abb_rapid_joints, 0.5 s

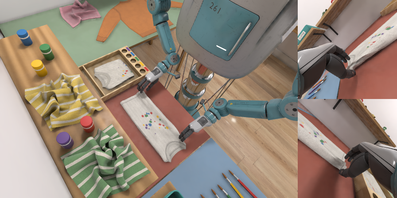R joints 2 26 -77 78 -67 -69 122, 282 -162 36, 47 -6 -88, 87 -12 47, 40, tips 15 19 124, 21 74 125, 4 74 125. L joints 18 32 -94 77 -63 -61 128, 326 159 35, 47 -6 -88, -87 12 -47, 40, tips 15 -19 124, 21 -75 126, 4 -74 125. Torso joints 491. Base. Camera 732 179 866, -44 -29 -85, -69 71 11
T_ROB_R: MoveAbsJ [1.9,26.1,-77.4,78.3,-66.6,-69.5,122.5], vmax, fine, tool0;
T_ROB_R: g_MoveTo 40.2;
T_ROB_R: Set_thumb [15.0,19.1,124.4];
T_ROB_R: Set_index [21.2,74.3,125.4];
T_ROB_R: Set_middle [3.9,74.2,124.9];
T_ROB_L: MoveAbsJ [17.8,31.8,-94.3,76.9,-63.3,-60.7,128.1], vmax, fine, tool0;
T_ROB_L: g_MoveTo 40.5;
T_ROB_L: Set_thumb [15.1,-18.9,124.3];
T_ROB_L: Set_index [20.9,-74.5,125.7];
T_ROB_L: Set_middle [4.1,-74.3,125.4];
Set_torso [491.3];
Set_base [0.0,0.0,0.0];

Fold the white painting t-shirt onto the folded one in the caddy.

T_ROB_R: MoveAbsJ [0.7,31.8,-74.8,93.5,-55.2,-68.9,109.6], vmax, fine, tool0;
T_ROB_R: g_MoveTo 40.6;
T_ROB_R: Set_thumb [15.0,18.4,124.3];
T_ROB_R: Set_index [21.1,74.2,125.4];
T_ROB_R: Set_middle [3.9,74.3,124.8];
T_ROB_L: MoveAbsJ [19.5,38.3,-92.4,92.4,-48.7,-58.8,113.3], vmax, fine, tool0;
T_ROB_L: Set_thumb [15.4,-19.0,124.4];
T_ROB_L: Set_index [20.9,-75.0,125.4];
T_ROB_L: Set_middle [4.1,-74.2,125.5];
